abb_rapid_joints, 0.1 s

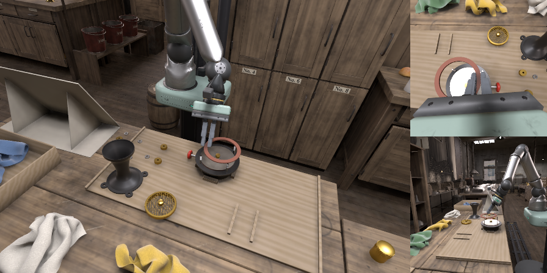R joints -11 23 35 125 -82 30 -76, 461 289 128, 54 9 -84, 16 -99 -1, 10. Torso joints 539. Camera 1011 462 610, -74 -24 -62, -36 93 6
MoveAbsJ [-11.3,23.1,35.3,124.8,-81.8,30.1,-75.7], vmax, fine, tool0;
g_MoveTo 9.5;
Set_torso [538.6];

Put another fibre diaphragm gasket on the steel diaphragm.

MoveAbsJ [-11.4,21.9,34.4,128.3,-85.5,28.7,-71.4], vmax, fine, tool0;
g_MoveTo 0.0;
